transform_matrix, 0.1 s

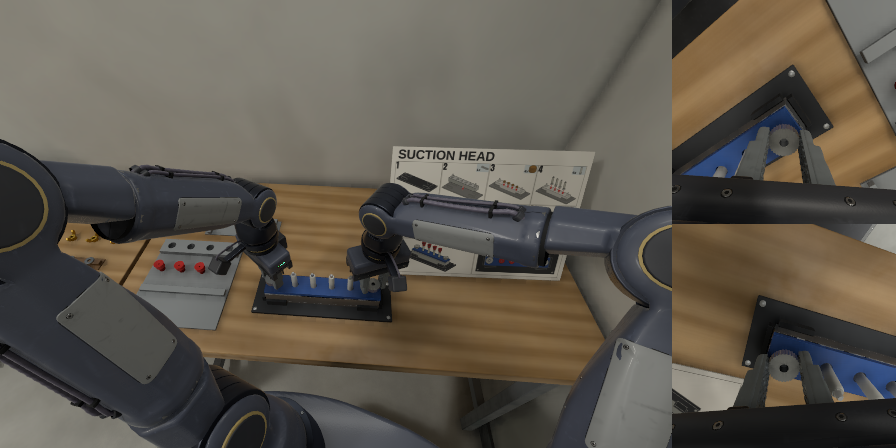R 391 76 66, 0 1 -100, -62 78 0, 29. L 330 283 67, 1 -1 -100, 39 92 -1, 28. Base. Camera 46 29 632, 63 24 -74, 36 -93 0
right matrix: -0.785 -0.620 0.000 0.391 -0.620 0.784 0.006 0.076 -0.004 0.004 -1.000 0.066; gripper: 0.029
left matrix: -0.919 0.395 0.008 0.330 0.395 0.919 -0.013 0.283 -0.012 -0.009 -1.000 0.067; gripper: 0.028
base: 0.000 0.000 0.000

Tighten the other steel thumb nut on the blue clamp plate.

right matrix: -0.843 -0.538 0.000 0.391 -0.538 0.843 0.005 0.076 -0.003 0.004 -1.000 0.066; gripper: 0.018
left matrix: -0.875 0.485 0.006 0.329 0.485 0.874 -0.015 0.283 -0.012 -0.010 -1.000 0.067; gripper: 0.018
